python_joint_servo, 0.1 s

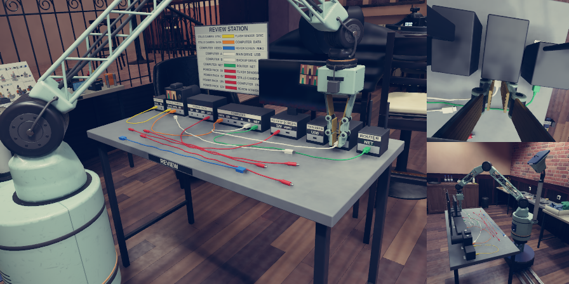R joints 31 46 86 0 48 -31, 785 -454 45, 0 0 -100, -1 -100 0, 16. Torso joints 17. Base. Camera -251 -874 466, 67 65 -36, 67 -74 -8
arm.servo_j([0.540, 0.804, 1.497, -0.002, 0.837, -0.533])
arm.gripper.move(0.016)
torso.move(0.017)
base.move(0.000, 0.000, 0.000)

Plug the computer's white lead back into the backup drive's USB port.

arm.servo_j([0.540, 0.804, 1.496, -0.004, 0.843, -0.535])
arm.gripper.move(0.031)
